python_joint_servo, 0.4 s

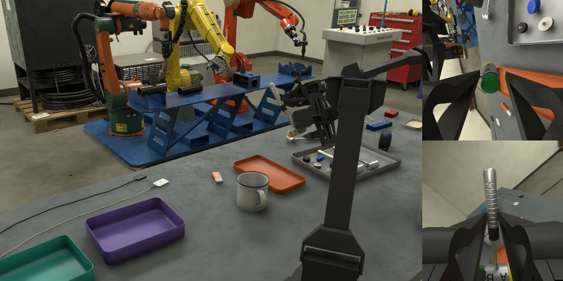R joints 37 28 86 110 40 95, 491 5 224, 27 96 -10, 76 -28 -58, 15. L joints 65 22 89 -56 43 167, 404 13 155, 75 -25 -61, -56 25 -79, 37. Camera -165 997 582, 64 -66 -39, -72 -70 1
right.servo_j([0.641, 0.488, 1.495, 1.927, 0.697, 1.665])
right.gripper.move(0.015)
left.servo_j([1.130, 0.381, 1.547, -0.982, 0.756, 2.911])
left.gripper.move(0.037)

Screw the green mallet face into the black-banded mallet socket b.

right.gripper.move(0.005)
left.servo_j([1.131, 0.339, 1.573, -0.974, 0.765, 2.906])
